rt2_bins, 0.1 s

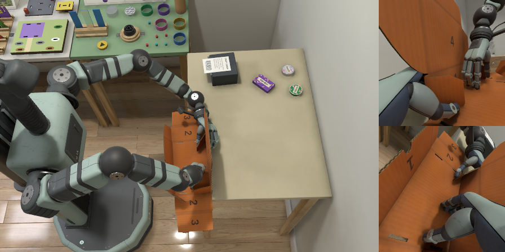R 524 -68 824, -6 -22 -97, 29 93 -23, 60, tips 13 8 107, 17 82 106, 4 80 105, -10 84 102. L 566 71 826, -20 -83 -52, -75 48 -46, 41, tips 14 -13 104, 16 -67 106, 4 -65 105, -10 -61 102. Base. Camera 576 -542 2155, -5 47 -88, 100 -1 -5

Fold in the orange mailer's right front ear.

0 128 128 128 127 127 128 44 128 115 126 128 132 127 128 132 128 128 128 128 127 128 126 127 127 128 94 128 128 128 129 128 128 128 128 128 128 128 128 128 128 128
